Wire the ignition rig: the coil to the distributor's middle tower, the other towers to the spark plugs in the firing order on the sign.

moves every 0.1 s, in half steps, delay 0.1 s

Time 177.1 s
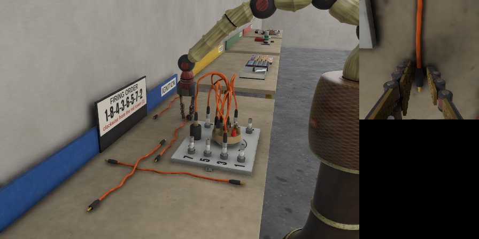C522 R514640613503599514403500525027e589506574

hold
R504494497
hold
hold
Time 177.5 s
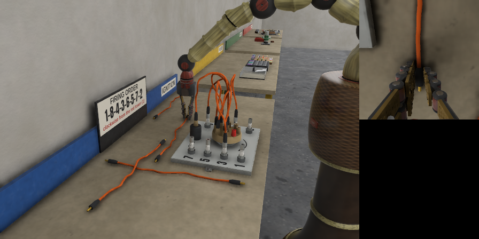C522 R514640613503599514403500525015e589506574

hold
hold
hold
hold
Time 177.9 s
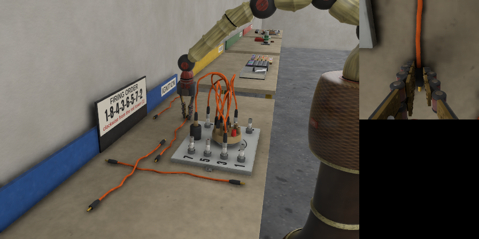C522 R514640613503599514403500525013e589506574

hold
hold
R502472498
R501446496
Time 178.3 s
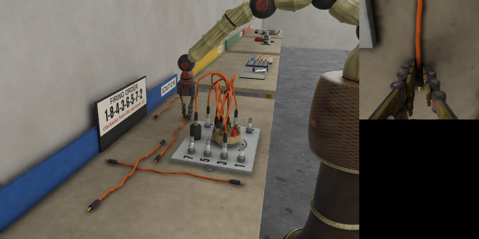C522 R514639613503599514403500525013e589506574

R500414488501502504500
R503400475502506508500
R500388457501512514500
R498388439502516518500
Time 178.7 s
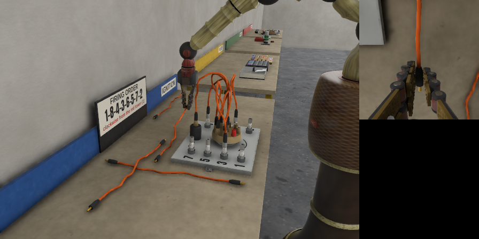C522 R514622609499599515404495528013e593492571

R496390427502518522500
R495392424503520524500
R496394421503520526500
R496394421503520526500
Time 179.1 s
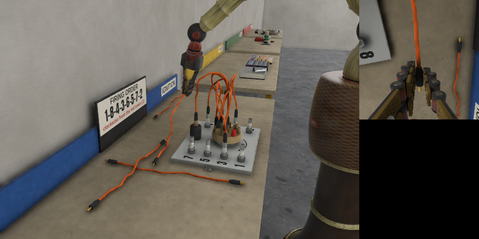C522 R512600595484597518411478540013e603471561

R498398419503520526500
R497400415502520528500
R498408409502520530500
R499414402502522532500
